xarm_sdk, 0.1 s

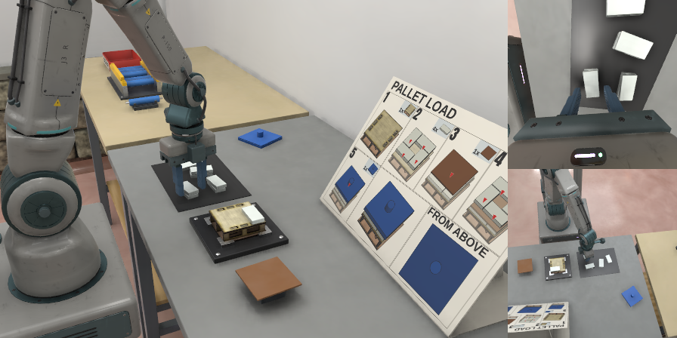R 353 140 26, 0 1 -100, 98 20 0, 44. Base. Camera 88 -769 552, 37 81 -46, 91 -42 0
arm.set_servo_cartesian([352.8, 140.0, 26.2, 180.0, -0.4, 101.5])
arm.set_gripper_position(338)
base.move(0.0, 0.0, 0.0)

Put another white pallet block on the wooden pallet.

arm.set_servo_cartesian([352.8, 140.1, 26.3, 180.0, -0.4, 102.0])
arm.set_gripper_position(145)
base.move(0.1, 0.0, 0.0)
